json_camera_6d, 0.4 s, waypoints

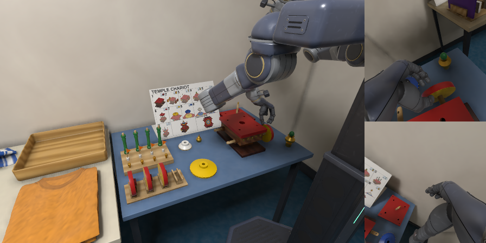R 403 -417 1021, 2 87 49, -35 -46 82, 96, tips 15 -12 123, 21 106 124, 4 106 125, -13 107 122, -28 104 102. L 457 0 1066, 7 96 26, -94 15 -32, 27, tips 15 -25 125, 24 -67 125, 6 -67 125, -10 -40 64, -22 -39 59. Base. Camera 625, -2 -87 -49
{"right": {"position": [0.403, -0.417, 1.021], "rotation": [-0.936, 0.188, -0.299, -0.353, -0.457, 0.817], "gripper": 0.096, "thumb": [0.015, -0.012, 0.123], "index": [0.021, 0.106, 0.124], "middle": [0.004, 0.106, 0.125], "ring": [-0.013, 0.107, 0.122], "little": [-0.028, 0.104, 0.102]}, "left": {"position": [0.457, 0.000, 1.066], "rotation": [0.344, 0.217, -0.914, -0.936, 0.153, -0.316], "gripper": 0.027, "thumb": [0.015, -0.025, 0.125], "index": [0.024, -0.067, 0.125], "middle": [0.006, -0.067, 0.125], "ring": [-0.010, -0.040, 0.064], "little": [-0.022, -0.039, 0.059]}, "base": [0.000, 0.000, 0.000]}

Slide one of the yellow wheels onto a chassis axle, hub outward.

{"right": {"position": [0.404, -0.417, 1.021], "rotation": [-0.936, 0.188, -0.299, -0.353, -0.456, 0.817], "gripper": 0.096, "thumb": [0.015, -0.012, 0.123], "index": [0.021, 0.106, 0.124], "middle": [0.004, 0.106, 0.125], "ring": [-0.013, 0.107, 0.122], "little": [-0.028, 0.104, 0.102]}, "left": {"position": [0.491, -0.007, 1.077], "rotation": [0.346, 0.213, -0.914, -0.934, -0.012, -0.357], "gripper": 0.026, "thumb": [0.015, -0.026, 0.125], "index": [0.024, -0.067, 0.125], "middle": [0.006, -0.067, 0.125], "ring": [-0.010, -0.040, 0.066], "little": [-0.021, -0.039, 0.060]}, "base": [0.000, 0.000, 0.000]}
